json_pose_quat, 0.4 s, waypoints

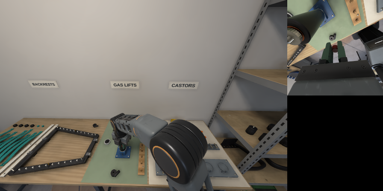R 390 301 221, 1 0 -100, -37 -93 -1, 16. Base. Camera 30 168 766, 87 2 -49, 2 -100 0
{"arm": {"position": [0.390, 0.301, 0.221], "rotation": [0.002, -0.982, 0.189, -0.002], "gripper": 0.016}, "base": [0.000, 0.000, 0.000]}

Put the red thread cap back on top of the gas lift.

{"arm": {"position": [0.449, 0.327, 0.281], "rotation": [0.002, -0.981, 0.194, -0.003], "gripper": 0.000}, "base": [0.001, 0.000, 0.001]}
